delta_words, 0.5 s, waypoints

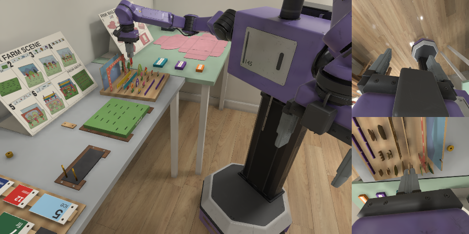R -232 459 1162, 0 100 0, -97 0 24, 3. L 226 288 280, 0 100 0, -55 0 84, 94. Base. Camera 595, 0 59 81, 100 0 0

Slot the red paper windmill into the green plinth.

R left 36 down 10 near 214 cw 3 close 3 L left 1 down 1 near 1 tipaway 0 B500500500
